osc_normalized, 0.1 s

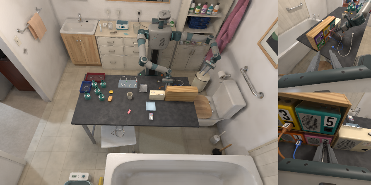R 748 101 51, 76 -1 -65, -1 -100 0, 17. L 605 507 248, 49 -59 -64, -77 -64 0, 38. Base. Camera 1900 -315 1592, -59 3 -81, 0 100 4

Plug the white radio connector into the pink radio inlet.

[-0.008, 0.000, 0.000, 0.000, 0.000, 0.000, 1.00, 0.000, 0.000, 0.000, 0.000, 0.000, 0.000, 0.40, 0.002, 0.000, 0.000]
